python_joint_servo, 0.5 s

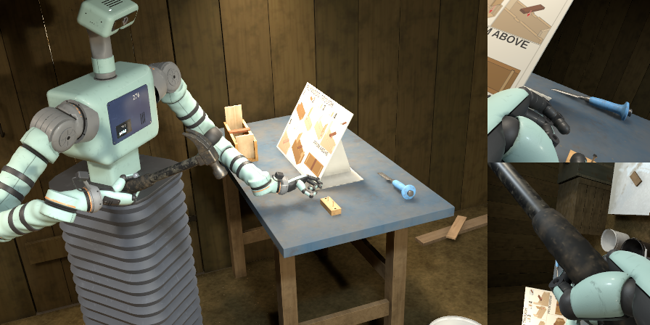R joints -15 53 26 124 -70 72 -124, 321 -278 380, -3 95 32, 72 24 -65, 0, tips 33 56 80, 18 29 62, -2 29 60. L joints 13 29 -30 81 108 70 -30, 536 357 51, 93 -2 -37, -8 -99 -13, 15, tips 14 -20 90, 14 -57 92, 5 -37 62. Torso joints 329. Base. Camera 1187 -1226 973, -46 78 -42, 88 48 -8
right.servo_j([-0.259, 0.930, 0.454, 2.169, -1.219, 1.261, -2.158])
right.gripper.move(0.000)
right.move_thumb(0.033, 0.056, 0.080)
right.move_index(0.018, 0.029, 0.062)
right.move_middle(-0.002, 0.029, 0.060)
left.servo_j([0.223, 0.507, -0.528, 1.405, 1.892, 1.220, -0.525])
left.gripper.move(0.015)
left.move_thumb(0.014, -0.020, 0.090)
left.move_index(0.014, -0.057, 0.092)
left.move_middle(0.005, -0.037, 0.062)
torso.move(0.329)
base.move(0.000, 0.000, 0.000)

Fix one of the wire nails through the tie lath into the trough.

right.servo_j([-0.256, 0.920, 0.456, 2.172, -1.220, 1.259, -2.186])
right.move_thumb(0.030, 0.062, 0.075)
right.move_index(0.017, 0.028, 0.053)
right.move_middle(-0.003, 0.030, 0.051)
left.servo_j([0.255, 0.475, -0.547, 1.287, 1.860, 1.181, -0.433])
left.gripper.move(0.011)
left.move_thumb(0.014, -0.023, 0.091)
left.move_index(0.015, -0.054, 0.092)
left.move_middle(0.006, -0.037, 0.062)
base.move(0.000, 0.000, -0.001)
